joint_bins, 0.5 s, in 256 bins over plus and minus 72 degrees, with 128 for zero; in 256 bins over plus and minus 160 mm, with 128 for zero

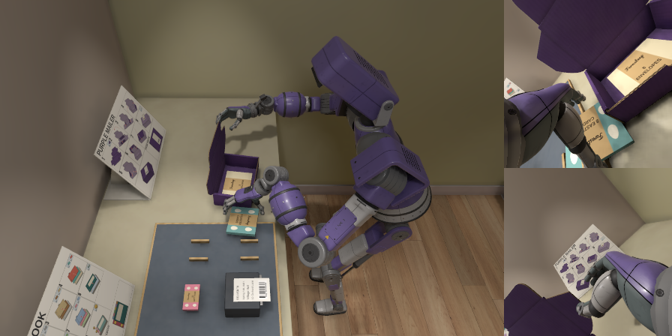R joints 24 48 -3 92 125 -25 5, 557 -293 1003, 42 90 -14, 91 -42 6, 44, tips 15 17 124, 21 76 126, 4 77 125, -12 77 122. L joints 58 27 -58 117 8 -97 48, 469 76 893, 4 21 -98, -99 12 -2, 96, tips 15 22 117, 21 -115 120, 4 -116 120, -13 -116 116. Torso joints 465. Base. Camera 447 903 2048, 0 -67 -74, -100 -1 1

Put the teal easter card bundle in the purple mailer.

128 128 128 128 128 128 128 118 128 128 128 128 128 128 128 128 128 128 128 128 125 129 127 125 125 134 129 255 128 128 128 128 128 128 128 128 128 128 128 128 128 128 128 128
